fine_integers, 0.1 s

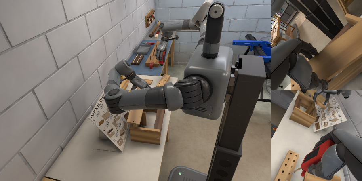R 452 -535 250, 4 3 -100, 18 98 4, 35, tips 17 20 124, 26 71 125, 6 72 125, -14 64 121. L 429 -53 213, 10 -14 -98, 99 14 8, 69, tips 17 -5 124, 28 -91 125, 6 -90 125, -16 -89 121. Base. Camera -7 775 892, 41 -72 -57, -89 -44 -8
45240,-53521,24994,2842,30953,570,3498,1693,1976,12357,2569,7080,12493,560,7167,12494,-1410,6404,12130,42915,-5310,21272,19509,22370,-565,6899,1658,-520,12381,2762,-9126,12513,560,-9013,12475,-1633,-8875,12140,0,0,0

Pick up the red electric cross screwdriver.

45186,-53473,25141,2840,30945,579,2040,2543,7101,9841,2266,3854,11188,560,5197,11771,-1412,6139,12052,42705,-6118,18535,20258,23278,-556,5407,1957,-4228,11783,2579,-6700,12373,660,-7751,12288,-1833,-8475,12140,-14,0,1
